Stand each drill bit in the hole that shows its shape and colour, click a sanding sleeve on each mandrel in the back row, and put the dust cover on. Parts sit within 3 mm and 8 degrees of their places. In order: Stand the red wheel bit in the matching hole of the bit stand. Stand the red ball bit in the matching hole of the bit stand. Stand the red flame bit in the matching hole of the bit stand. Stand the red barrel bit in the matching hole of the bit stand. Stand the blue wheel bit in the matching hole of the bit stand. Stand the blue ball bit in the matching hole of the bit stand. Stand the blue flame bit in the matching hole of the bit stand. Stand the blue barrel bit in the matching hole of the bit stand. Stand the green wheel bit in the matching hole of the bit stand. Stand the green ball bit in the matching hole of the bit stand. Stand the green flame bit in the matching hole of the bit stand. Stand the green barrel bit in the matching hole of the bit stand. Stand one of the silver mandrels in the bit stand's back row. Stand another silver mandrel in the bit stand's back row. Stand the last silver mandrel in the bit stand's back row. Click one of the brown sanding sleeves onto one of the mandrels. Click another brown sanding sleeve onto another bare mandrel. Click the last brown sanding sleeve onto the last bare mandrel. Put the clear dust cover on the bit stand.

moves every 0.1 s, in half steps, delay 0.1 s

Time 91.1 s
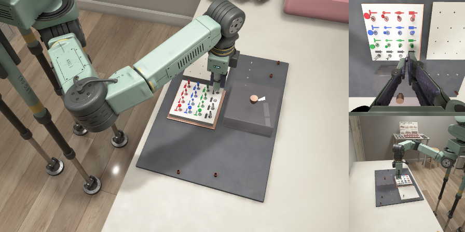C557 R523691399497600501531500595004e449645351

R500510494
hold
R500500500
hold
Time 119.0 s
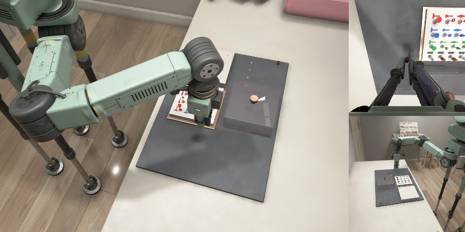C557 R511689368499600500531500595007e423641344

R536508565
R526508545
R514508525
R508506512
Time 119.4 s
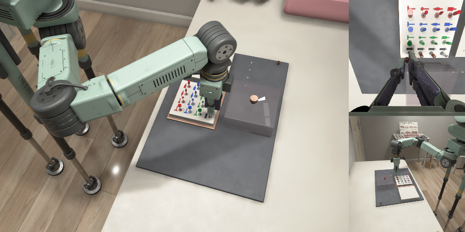C557 R518690380500600500531500595007e434641346

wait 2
R500500500
hold
R500506500
R500518500
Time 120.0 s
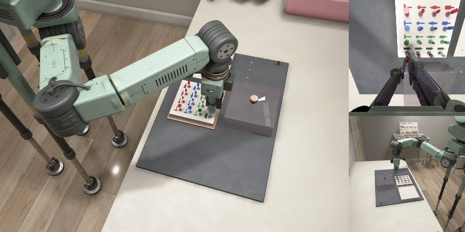C557 R518691381500600500531500595007e435641347

R500524500
R500520500
R500516500
R500516500
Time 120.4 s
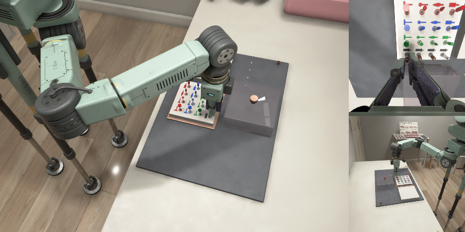C557 R519695381500600500531500595007e435643346

R500518500
R500518500
R500514500
hold
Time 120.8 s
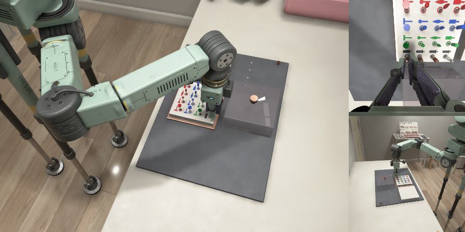C557 R519698381500600500531500595007e435645346

hold
R500498500
R500492500
R500490500
hold
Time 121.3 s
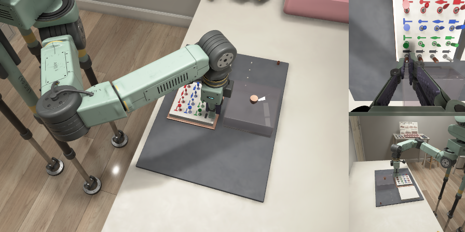C557 R519698381500600500531500595007e435644346

hold
hold
R500504500
R500508500500500500514
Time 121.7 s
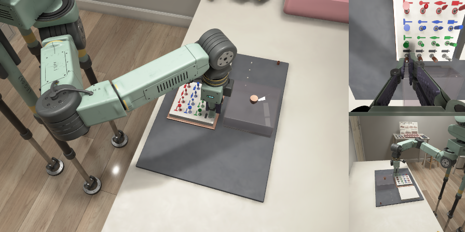C557 R518697381500600500531500595007e435644346

R500508500500500500511
hold
hold
R500496500
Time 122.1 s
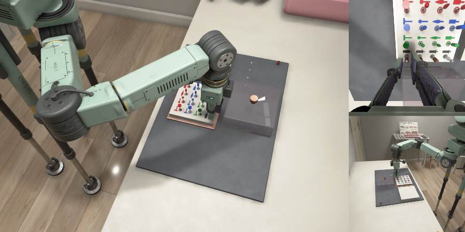C557 R519698381500600500531500595018e435645346

R500478500
R506460505
R526458524
R551468546
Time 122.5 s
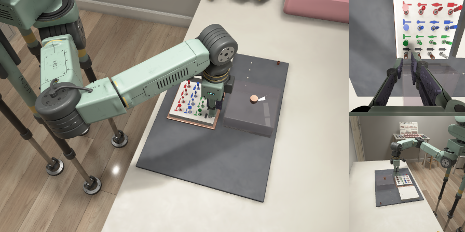C557 R519694381500600500531500595018e436642346

R570482563
R577494569
R580500573
R583500576
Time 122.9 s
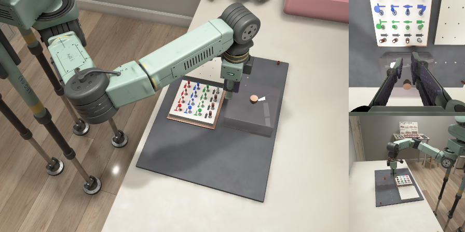C557 R533690394499600500531500595018e451640353

R582500574
R581500572
R581500572
R581502572
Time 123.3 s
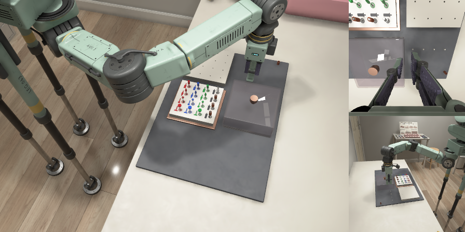C557 R551689410499600500531500595018e469640366

R581504572
R579508571
R578520569
R573532564
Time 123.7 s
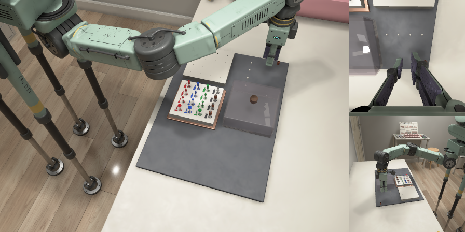C557 R567690425499600500531500595018e485641384

R556544550
R541546532
R523540516
R510530507
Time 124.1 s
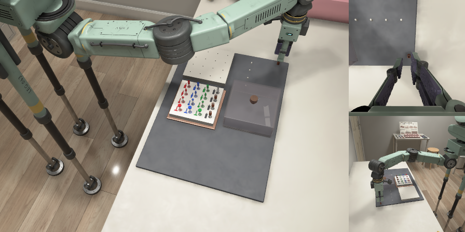C557 R577698434499600500531500595018e494646400

R502516501
hold
R502500499
hold
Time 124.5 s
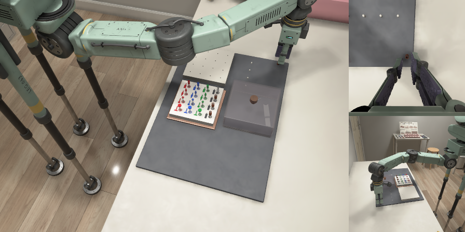C557 R578702435500600500531500595018e495648401

hold
R500516500500500500497
R500532500
R500532500
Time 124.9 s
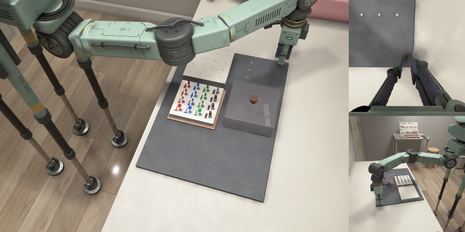C557 R578704435500600500531500595015e495649401

R500518500
R500506500
hold
hold
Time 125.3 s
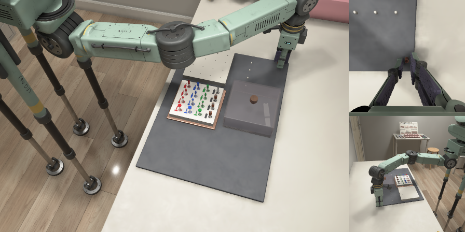C557 R578707435500600500531500595015e495651401

R500500500500500500492
R500500500500500500485
hold
hold
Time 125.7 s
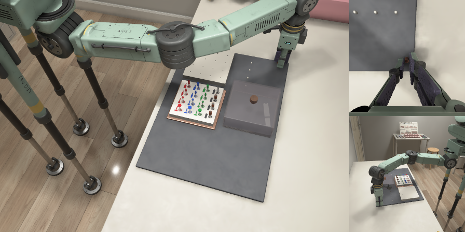C557 R578707435500600500531500595008e495651400

hold
hold
hold
hold
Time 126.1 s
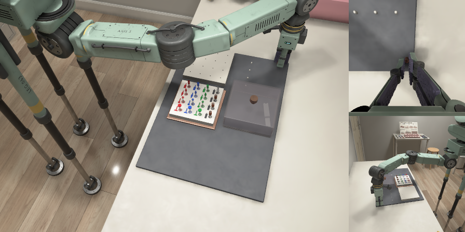C557 R578707435500600500531500595007e495651400

R500486500
R498462501
R485438492
R460424478
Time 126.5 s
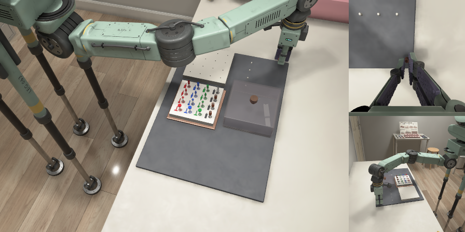C557 R578702435500600500531500595007e495650401

R436430458
R416448448
R406472442
R399486440
